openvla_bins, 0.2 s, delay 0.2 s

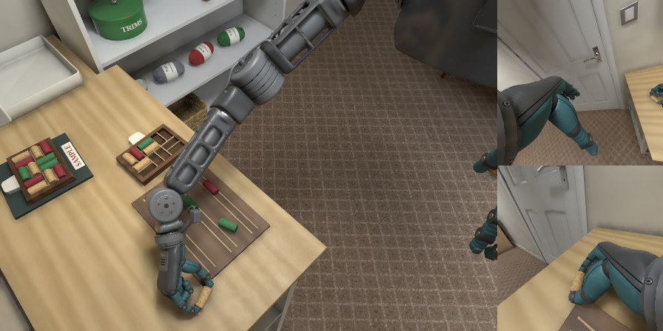R -106 290 772, 58 68 46, -44 73 -52, 29, tips 15 14 125, 15 74 126, 7 43 74, -10 40 66. L 277 44 411, -11 56 82, 35 -75 56, 96, tips 15 12 123, 21 -106 124, 4 -106 125, -13 -107 122. Base. Camera 817, -1 -58 -82

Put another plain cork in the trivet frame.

126 115 120 128 129 129 32 127 130 128 128 126 127 128 128 127 128 128 127 128 128 128 128 128 128 255 128 128 128 128 128 128 128 128 128 128 128 128 128 128 128
